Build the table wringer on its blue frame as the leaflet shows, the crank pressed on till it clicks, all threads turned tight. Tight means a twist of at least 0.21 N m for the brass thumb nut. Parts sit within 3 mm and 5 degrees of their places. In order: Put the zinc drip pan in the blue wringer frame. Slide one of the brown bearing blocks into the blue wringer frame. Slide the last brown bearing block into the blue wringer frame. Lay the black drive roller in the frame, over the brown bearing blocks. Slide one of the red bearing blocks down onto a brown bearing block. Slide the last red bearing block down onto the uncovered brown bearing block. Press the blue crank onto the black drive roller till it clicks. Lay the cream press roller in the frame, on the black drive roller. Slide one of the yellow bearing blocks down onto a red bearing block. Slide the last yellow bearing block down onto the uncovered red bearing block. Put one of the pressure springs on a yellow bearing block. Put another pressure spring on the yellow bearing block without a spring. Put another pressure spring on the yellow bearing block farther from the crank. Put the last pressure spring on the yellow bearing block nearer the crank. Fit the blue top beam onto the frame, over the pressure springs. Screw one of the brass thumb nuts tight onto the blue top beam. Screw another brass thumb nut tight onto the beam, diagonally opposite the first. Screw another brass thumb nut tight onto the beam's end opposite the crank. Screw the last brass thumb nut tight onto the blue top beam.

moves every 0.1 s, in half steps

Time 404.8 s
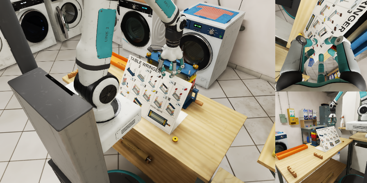C542 R538643446500600501584500555044t500470647i529490647m518524646r483524646l471491646e480517391

R514524403497418499500
R513530411497420499500
R513538415499420498500
R514546421500418500500
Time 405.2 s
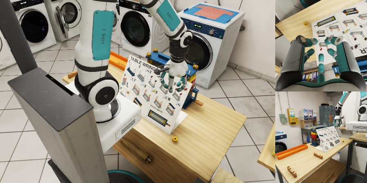C542 R541650427500600501537499593044t500470647i529490647m518524646r483524646l471491646e480516386

R513552428498418501500
R512560434499418498500
R510568439499416498500
R511576445499414498500
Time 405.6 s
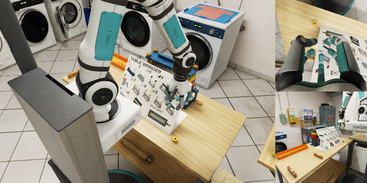C542 R543664413499600501476499597044t500470647i529490647m518524646r483524646l471491646e488518387

R510588453499414498500
R510598457499412498500
R508606462499410498500
R508608467499410498500
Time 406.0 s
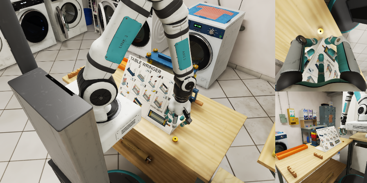C542 R545687404499600500421499561044t500470647i529490647m518524646r483524646l471491646e508527391

R508598471499420498500
R505582475500434500500
R504558482502452499500
R501538488501468497500
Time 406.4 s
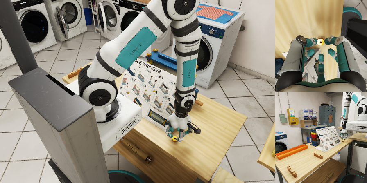C542 R547703400499600501402499521044t500470647i529490647m518524646r483524646l471491646e525540393

R499518494499482498500
hold
R499498498
hold
hold
